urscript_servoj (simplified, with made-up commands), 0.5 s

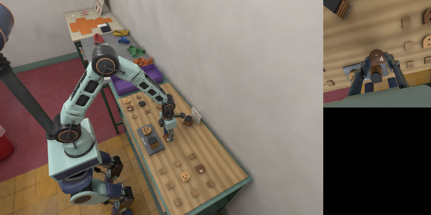R joints 3 36 -8 110 8 35 -16, 488 -80 106, 0 -1 -100, -1 -100 1, 52. Torso joints 387. Base. Camera 216 -612 995, 28 62 -73, 90 -44 -3
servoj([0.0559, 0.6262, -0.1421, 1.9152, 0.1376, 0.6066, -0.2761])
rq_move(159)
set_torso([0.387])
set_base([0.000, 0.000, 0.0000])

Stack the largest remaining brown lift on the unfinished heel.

servoj([-0.1736, 0.5064, -0.1410, 2.1177, 0.1335, 0.5300, -0.0582])
rq_move(166)
